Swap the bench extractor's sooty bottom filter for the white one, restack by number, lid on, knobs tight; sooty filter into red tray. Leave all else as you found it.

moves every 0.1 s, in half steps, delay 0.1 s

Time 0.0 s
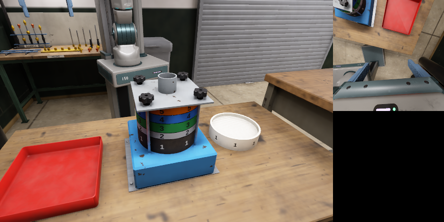C530 R408505409501600500417501444110e443434489

hold
B505500500
B518500500
B535500500
B546500500
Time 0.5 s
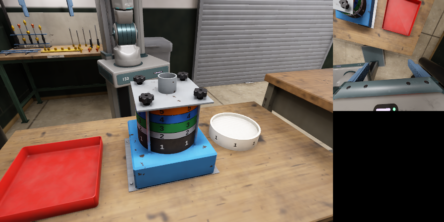C530 R410504405501600499417500444110e444434486

B549500501
B543500501
B531500500
hold
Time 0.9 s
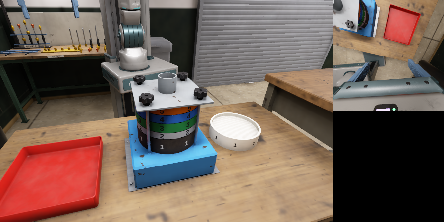C530 R421505390501600500417501444110e455434470

hold
hold
hold
hold
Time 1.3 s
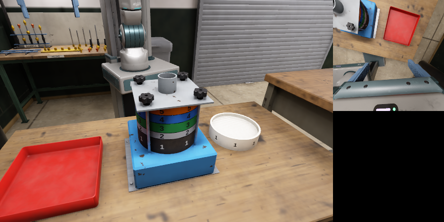C530 R422504388501600500417500444110e457434467

hold
hold
R504500499
R518504491500498500500
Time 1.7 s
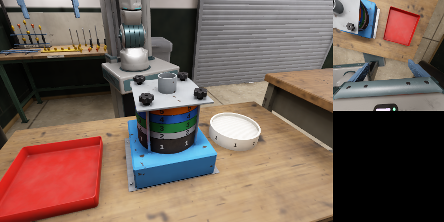C530 R423505387501600500417501444110e457434467

R545510482500494500500
R578516472500490502500
R610522468502488501500e513502493
R637526470502486501500e515502492
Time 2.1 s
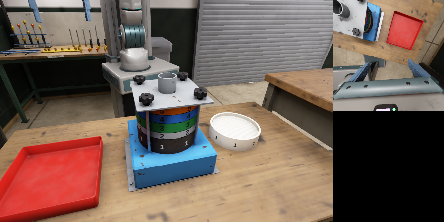C530 R435507383500600500420500440110e459434466

R657528477500484502500e521502493
R677530489500480500500e525504494
R683532506500480500500e523504494
R677530522498480500500e522502497
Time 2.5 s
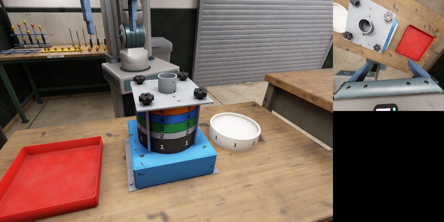C530 R470513380499600501429500430110e463435464

R666526537498480499500e521502501
R648522545499482496500e521502501
R621516546501486496500e516502500
R588512540501490496500e511500501
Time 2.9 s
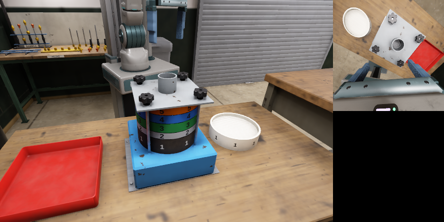C530 R504519388499600500439499421110e468436464

R554508528500494498500
R524504513
R507500502
hold
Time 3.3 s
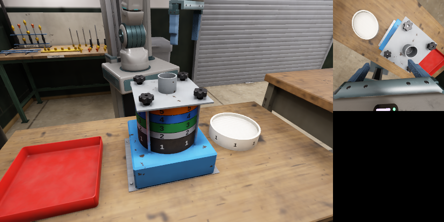C530 R514520393499600500442500419110e470436464

hold
R498500500500504500460
R498504500500534500460
R498506500500568500460
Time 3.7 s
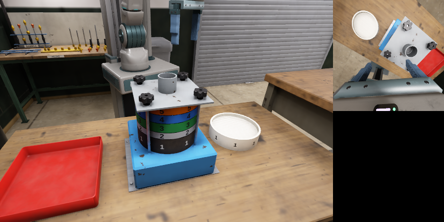C530 R514520393500600500439500421083e470436464

R500508500500590498478
R500510500500600498500
R500510500500604500500
R500510500500606500500
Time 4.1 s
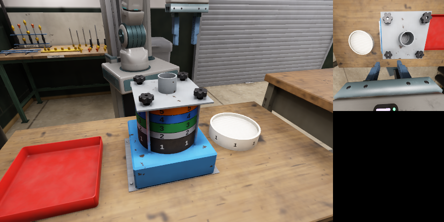C530 R513522393500600500403500477048e470436464

R500510500500606500500
R498508500500606500500
R498510500498606500500
R500510500498604500500
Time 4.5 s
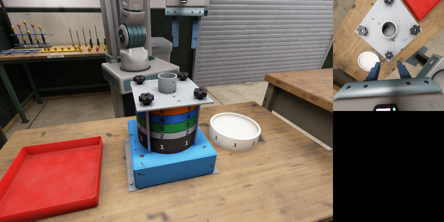C530 R513524393500600500410500544048e472436464

R500508500500594500500
R500508500500580498500
R500506500500558498500
R500502500500536500500
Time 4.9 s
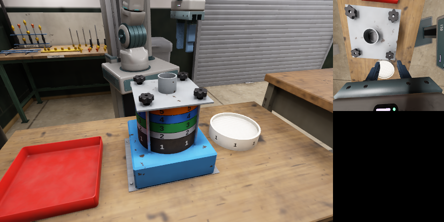C530 R513526393500600500464500593048e473436464

R500500500500518500500
hold
hold
hold
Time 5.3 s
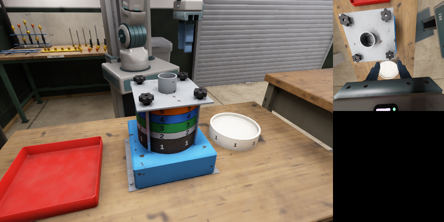C530 R513526393500600500475500597048e474436465

hold
R500544506
R501584512
R502584510
R501560504
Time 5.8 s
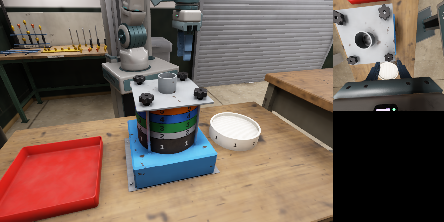C530 R513532394500600500475500597048e475437463

R498550500
R500546500
R500532500
R500516500500500500460
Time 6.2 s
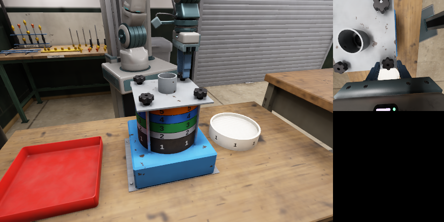C530 R514547394500600500475500597048e479439458

R500504500500500500460
R500500500500500500460
R499500502500500500490
R499500502500492502490
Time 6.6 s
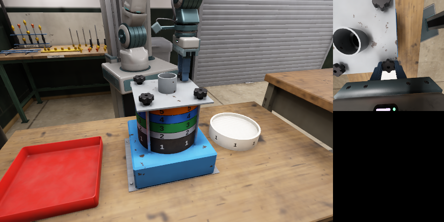C530 R514549394500600500475500597033e480440458

R499500502500454502490
R499500502500412500500
R499500502500388502500
R500500502500384502500
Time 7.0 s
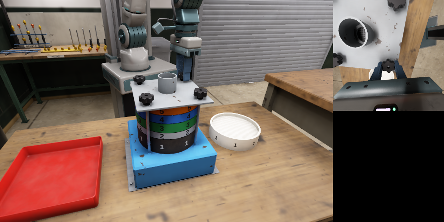C530 R514549394500600500447500585033e479440457

R500500502500386502500
R500500502500388502500
R500500502500388502500
R500500502500388502500
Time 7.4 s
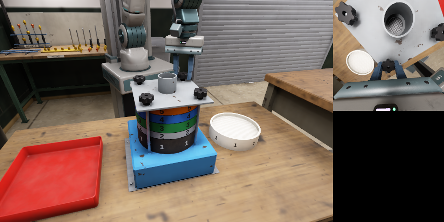C530 R513549394501600500401501517033e476440455

R500500502500388502500
R500500502500388502500
R500500502500388502500
R502500501500388502500
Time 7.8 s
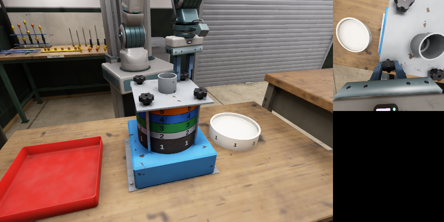C530 R513549394501600500421501439033e473440454

R502500501499388502500
R502500501499388502500
R502500501499388502500
R503500503499388502500
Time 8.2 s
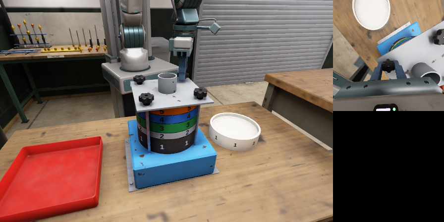C530 R513549394501600500491501400033e470440452

R503500503498390500500
R503500503498390500500e481504488
R503500503498388500500
R503500503498388500500
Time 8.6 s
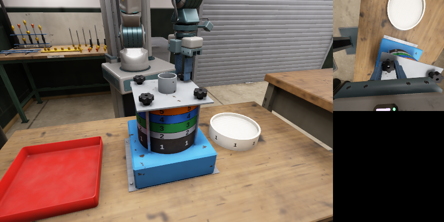C530 R513549394500600501566500425033e467441449

R503500503500388500500
R503500503500396500500
R501500504500434500500
R501500504500474500500
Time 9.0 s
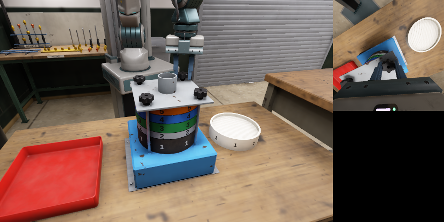C530 R513549394500600500600500496033e463441447

hold
hold
R500500502500500500500
hold
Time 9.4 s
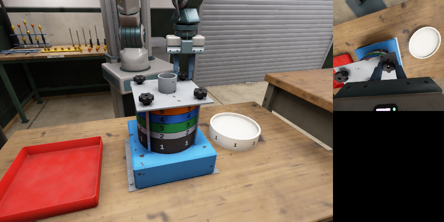C530 R513549394500600500600500508033e462442446

hold
hold
R500500500500500500500
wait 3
R500500500500500500512
hold
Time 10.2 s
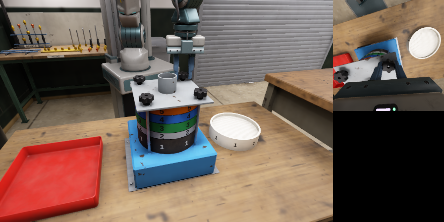C530 R513549394500600500600500509033e462442446

hold
hold
R500500500500502500500
R500500502500534500500
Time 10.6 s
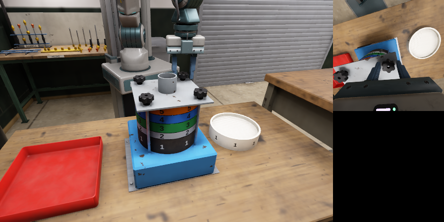C530 R513549394500600500600500509045e462442446

R501500504498580500500
R501500504498608500500
R500500502500616500500
R500498498500618498500
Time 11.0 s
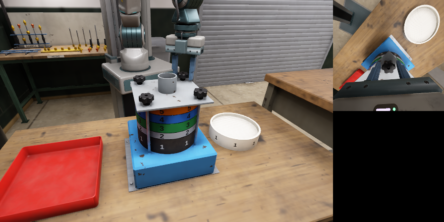C530 R513549395500600500587500451045e465441448

R500498498500618500500
R500500500500618500500
R500500500500618500500
R500500500500618500500
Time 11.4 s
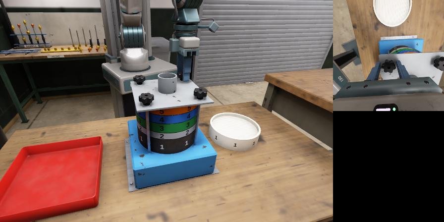C530 R514549394500600500519500402045e468440451

R500500500498618500500
R500500500498618500500
R500500500500618500500
R500500498500618500500
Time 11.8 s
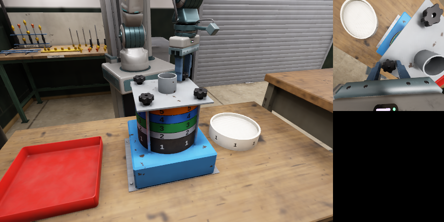C530 R514549394500600500436500423045e472440453

R500500498500616500500
R500500500500616498500
R498500500500618498500
R498500500500618500500
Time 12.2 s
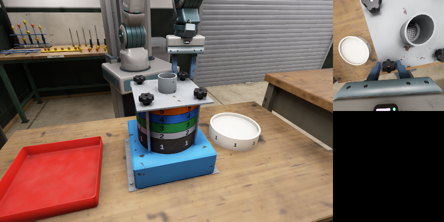C530 R514549394500600500400500499045e475440455

R500500500500618500500
R500500500500618500500
R500500500500618500500
R500500500498618500500
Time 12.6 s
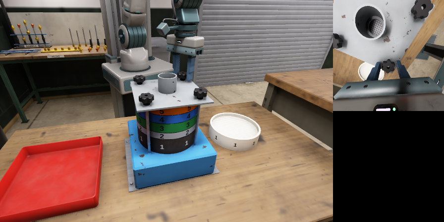C530 R513549394500600500435500576045e478440457

R500500500498618500500
R500498500500618500500
R500498498500616498500e507500504
R500500498498586499500
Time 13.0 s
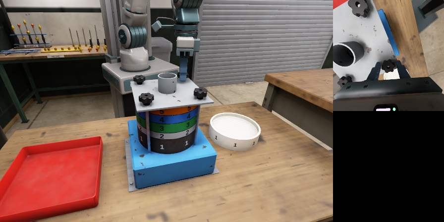C530 R513549394500600500516500599045e481440458

R500500500500540500460
R500500500500510500460
R500500498500500500466
hold
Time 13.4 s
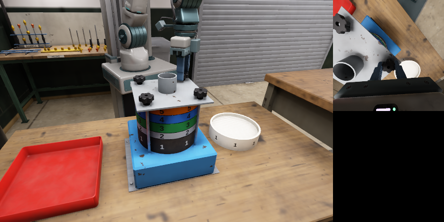C530 R513549394500600500544500590033e482440459

hold
R500500498500470500500
R500500500500424500500
R500500500500392500500
R500500500500382500500
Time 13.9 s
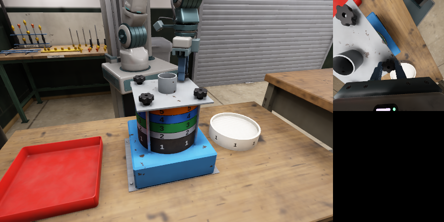C530 R513549394500600500519500598033e481440458

R500500500500382502500
R500500500500382502500
R500500500500382502500
R500500500500382502500
